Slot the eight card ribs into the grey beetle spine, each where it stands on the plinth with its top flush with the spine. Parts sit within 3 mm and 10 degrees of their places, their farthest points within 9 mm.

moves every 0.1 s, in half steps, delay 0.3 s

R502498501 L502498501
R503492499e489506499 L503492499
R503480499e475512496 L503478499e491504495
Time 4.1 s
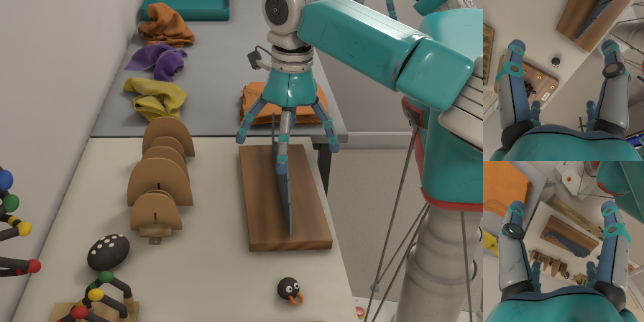C533 R557592522500600500483500402126t500427623i572500623m500572623r428500623e572554591 L516613430500600500518500598126t500573623i573500623m500427623r427500623e568572381

R503464499e470508493 L503462499e486500493
R503452499e472498490 L501452498e485490494
R503444499e477488488 L503444499e486480497
R503450499e483482489 L503450499499500502500e489476499
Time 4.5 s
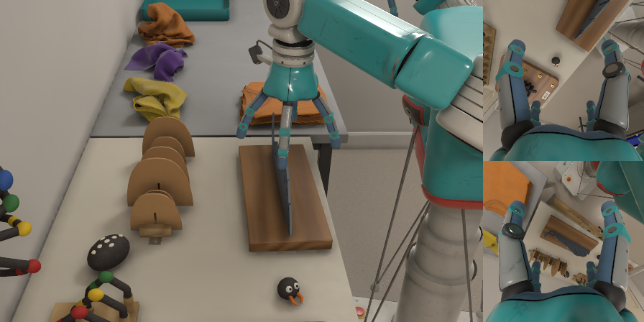C533 R557588522500600500483500402126t500427623i572500623m500572623r428500623e568555590 L516609430500600500518500598126t500573623i573500623m500427623r427500623e566572380

R503456499e488478494 L500456500e491474500
R503456499e490478493 L502456501500500500500e491474500
R502458501e490478493 L502458501e491476500
R500460500e490480493 L500458500e488478501
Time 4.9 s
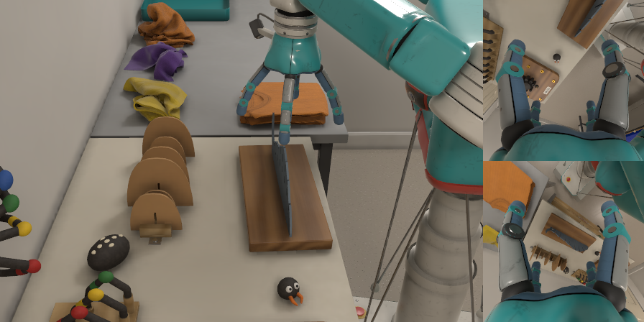C533 R557577522500600499482500402126t500427623i572500623m500572623r428500623e564551588 L516598430500600500518500598126t500573623i573500623m500427623r427500623e564567380

R500460500e489480492 L500460500e488482501
R501468498e488484494 L502468501e489484499
R501484498e487498495 L503484499e489498499
Re490506497
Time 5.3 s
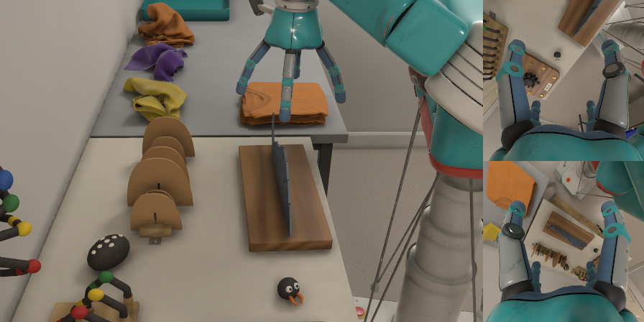C533 R557568522500600499482499402126t500427623i572500623m500572623r428500623e562547586 L516589430500600500518500598126t500573623i573500623m500427623r427500623e562562380

hold
L500496500
hold
hold
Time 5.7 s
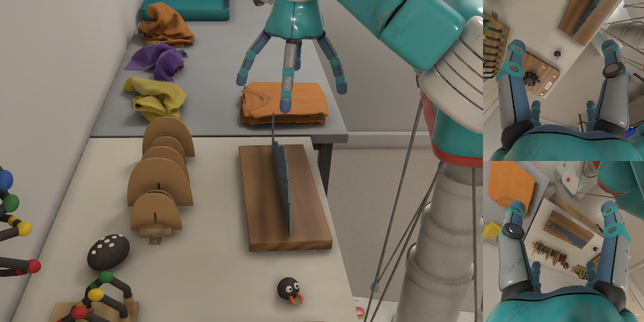C533 R557567522500600499482499402126t500427623i572500623m500572623r428500623e560547586 L516588430500600500518500598126t500573623i573500623m500427623r427500623e561562379

Li503500499r497500499
Li510500495r490500495
Li515500492r485500492
Li514500492r486500492
Li511500493r489500493
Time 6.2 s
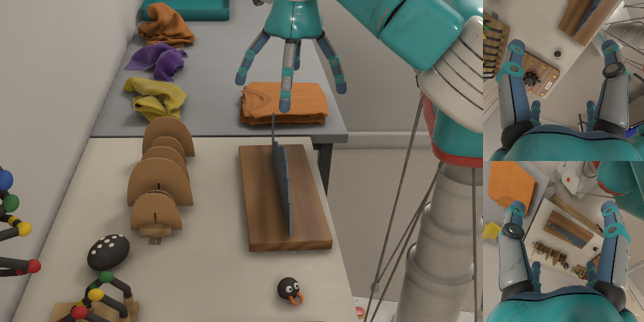C533 R557567522500600499482500402126t500427623i572500623m500572623r428500623e560546586 L516588430500600500518500598126t500573623i575500622m500427623r425500622e560562379

Li510500492r490500492
Li508500493r492500493
hold
Lt500497500m500503500
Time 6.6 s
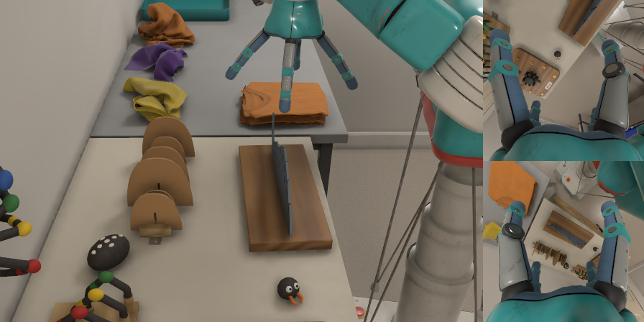C533 R557567522500600499482500402126t500427623i572500623m500572623r428500623e560546586 L516588430500600500518500598126t500573623i590500613m500427623r410500613e560562379

R505498503 Lt500489500m500511500
R509498509e509490514 Lt500488500m500512500
R516498517e516482526 L499496502t500489500m500511500e501494503
R522496523e521476533 L497496505t500492500m500511500e500490504
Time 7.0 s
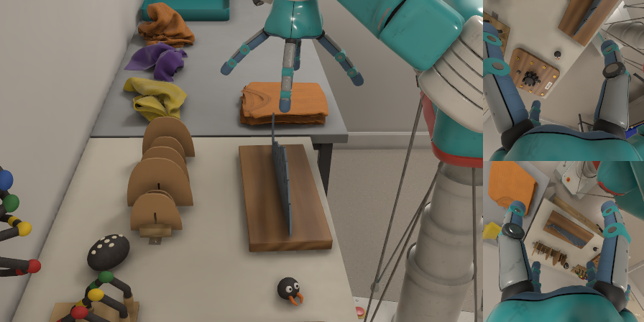C533 R557567522500600500482500402126t500427623i572500623m500572623r428500623e560546586 L516588430500600500518500598125t500569623i596500608m500431624r404500608e560562379

R526496527e525474538 L497496505500500500500t500494500m500511500
R529498531e528474542 L495498504t500495500m500511500
R530498534e531476543 L494498503t500495500m500511500
R532496535e534476543 L495498504t500494500m500511500
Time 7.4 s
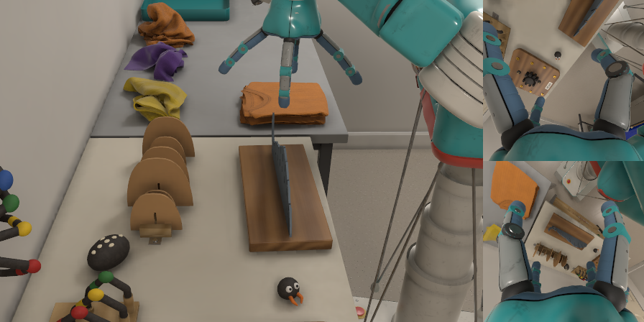C533 R561567527500600500482499402126t500427623i572500623m500572623r428500623e564542593 L515588431500600500518500598098t500556624i596500608m500445624r404500608e560561380

R529496531e534478538 L495498504t500493500m500511500
R525496526e526484532 L495496504t500492500m500512500
R519498519 Lt500492500m500512500
R513498514 L499498502t500492500m500512500
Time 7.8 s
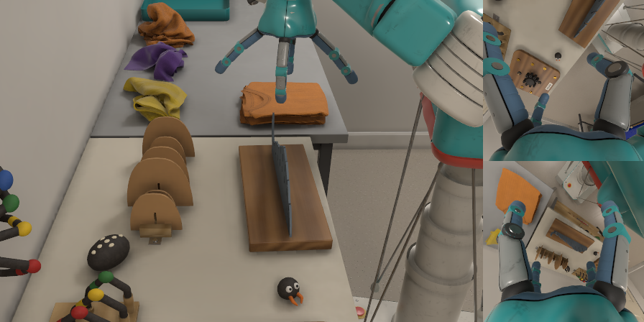C533 R567567534500600500482499402126t500427623i572500623m500572623r428500623e571537602 L514588432500600500518500598079t500550624i596500608m500457624r404500608e559561381

R507498508 Lt500489500m500513500
Lt500488500m500513500
Lt500487500m500513500
Lt500487499m500507499
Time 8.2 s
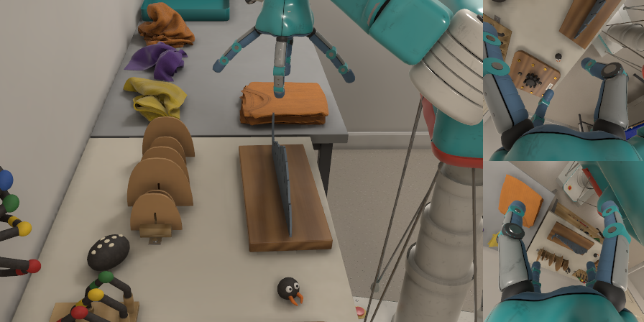C533 R570567537500600499482499402126t500427623i572500623m500572623r428500623e574536605 L513588432500600500518500598056t500540624i596500608m500471624r404500608e558561382

Lt500487499m500507499
Lt500487500
R503496499 L503496499t500495498i500500501m500511496r500500501
R505494498 L503494499t500499500m500501500
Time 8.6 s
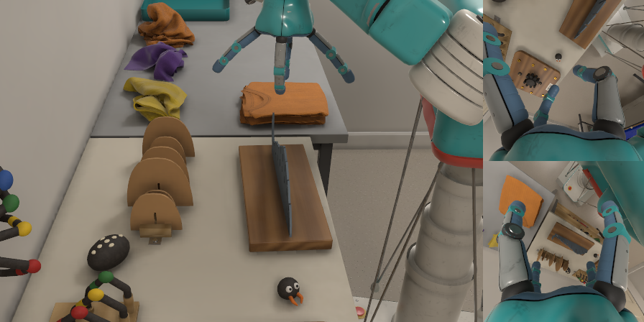C533 R570567537500600500482500402126t500427623i572500623m500572623r428500623e574536605 L513588432500600500518500598029t500524623i596500608m500482623r404500608e558561382

Lt500496498m500505498
Lt500486494i496500504m500515491r504500504
Lt500497501i499500500m500498501r501500500
R500498500 Lt500497499i499500500m500506498r501500500
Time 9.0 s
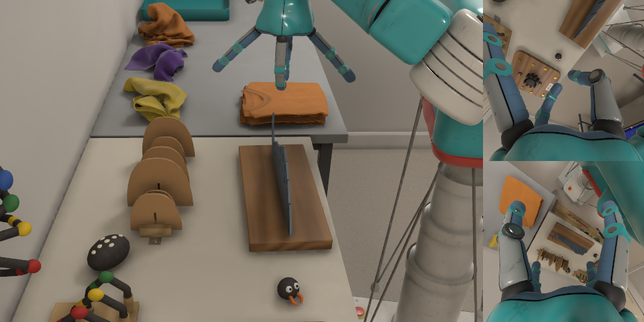C533 R570566537500600500482500402126t500427623i572500623m500572623r428500623e574536605 L513587432500600500518500598015t500517622i596500609m500488622r404500609e558561382

Lt500506504i502500498m500490506r498500498
L504498502501500498500m500493503
L507502504502500496500
L512506506504500493500
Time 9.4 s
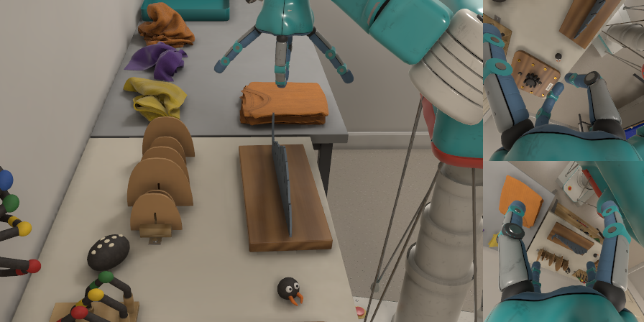C533 R570566537500600500482500402126t500427623i572500623m500572623r428500623e574536605 L513587432500600500518500598007t500512621i594500610m500492620r406500610e558561382

L518508509508500489500
L523508512510500485500
L527510514512500481500
L532512517514500478500e498518495
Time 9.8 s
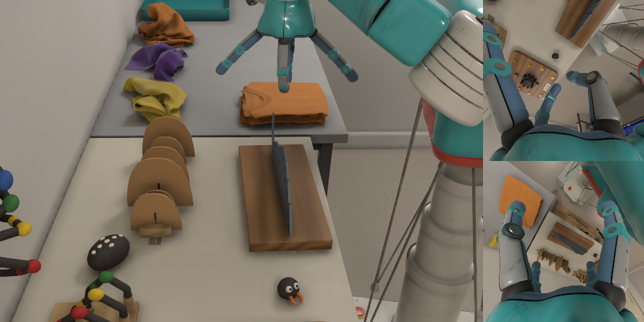C533 R570566537500600500482500402126t500427623i572500623m500572623r428500623e574536605 L515589434506600503518496598017t500515623i596500608m500485623r404500608e558562381

L537512519517500475500e499522493
L543512522519500472500e498520495
L547508522521498468500e502520492
L549504523520498465500e502522492
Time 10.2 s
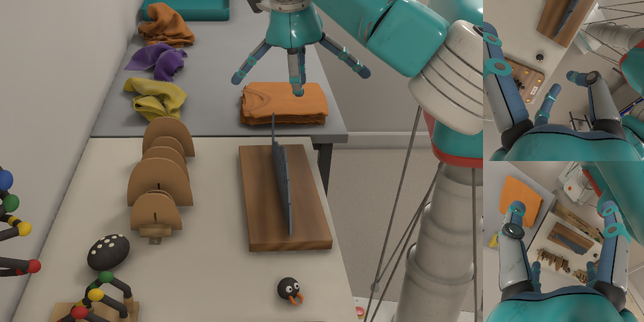C533 R570566537500600500482500402126t500427623i572500623m500572623r428500623e574536605 L522592437521597514516483597017t500515623i596500608m500485623r404500608e558565380

L550498526524498463500e503526490
L550490529528498458500e502524492
L550482530532498456500e502526492
L545474535535496455500e503534490
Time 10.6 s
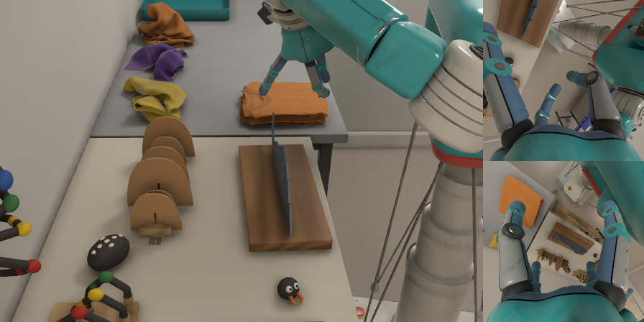C533 R570566537500600500482500402126t500427623i572500623m500572623r428500623e574536605 L533593443545585529508464593017t500515623i596500608m500485623r404500608e558570379

L537464542543494452500e498534495
L520452549552490453500e498538495
L496436559564482455500e495548497
L464424565574470457500e490554502
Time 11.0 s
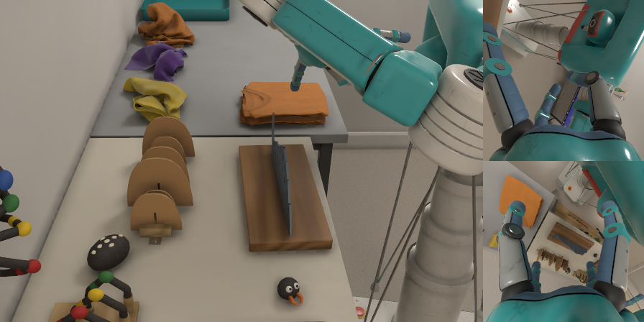C533 R570566537500600500482500402126t500427623i572500623m500572623r428500623e574536605 L543587451568555549489441580017t500515623i596500608m500485623r404500608e559576377

L431422563576458463500e487556507
L406428555570450469500e486552510
L387440543561444473500e487550511
L372454528551438470500e485554517
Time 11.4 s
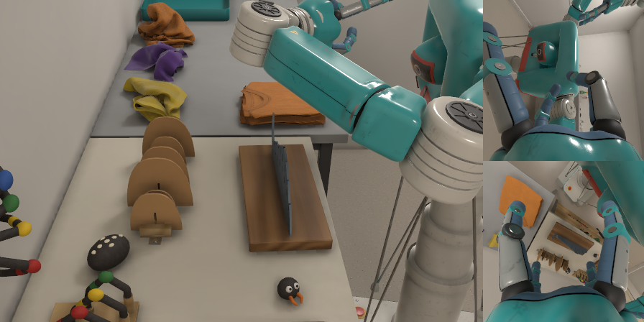C533 R570566537500600500482500402126t500427623i572500623m500572623r428500623e574535605 L536571465563500578455419537017t500515623i596500608m500485623r404500608e556587378

L361466515543436469500e486550518
L355482506535436464500e488544519
L352500499526438459500e487540520
L353518496516442452500e486534522
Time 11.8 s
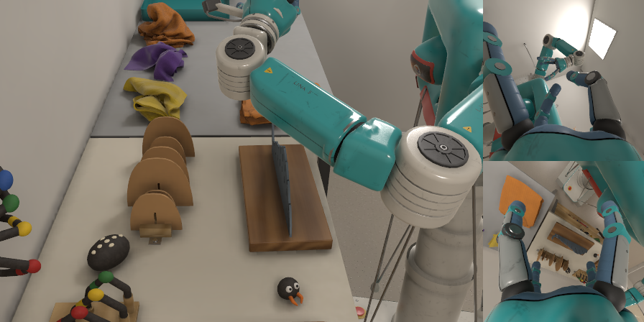C533 R570566537500600500482500402126t500427623i572500623m500572623r428500623e574536605 L507560472520457588434428480017t500515623i596500608m500485623r404500608e553597381

L360534499509450444500e483524525
L371546505503458438500e476512528
L388556516498468436500e474500529
L403562526495474432500e470488532
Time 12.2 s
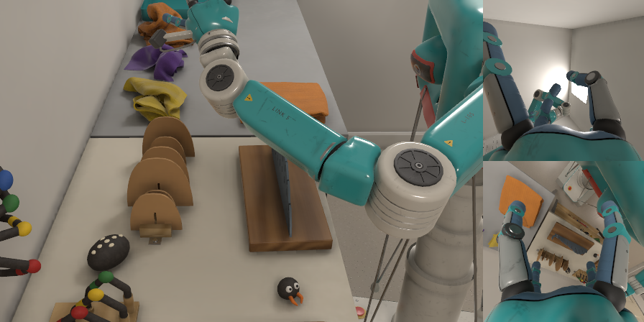C533 R570566537500600500482500402126t500427623i572500623m500572623r428500623e574535605 L474563471467448579430458442017t500515623i596500608m500485623r404500608e549604386

L422564534491480430500
L443568540488486428500
L461568540485490429500
L479568536483492433500
